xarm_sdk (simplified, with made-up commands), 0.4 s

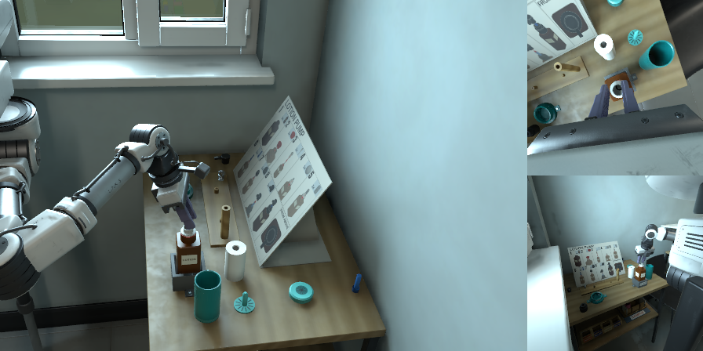R 627 -86 189, 37 -3 -93, -9 -100 0, 22. Base. Camera 630 -1057 1034, 13 80 -59, 99 -10 8
arm.set_servo_cartesian([627.5, -85.9, 188.6, -179.7, -21.7, -5.2])
arm.set_gripper_position(174)
base.move(0.0, 0.0, 0.0)

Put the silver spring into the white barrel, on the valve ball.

arm.set_servo_cartesian([645.7, -9.9, 193.5, -179.7, -22.4, -0.5])
arm.set_gripper_position(220)
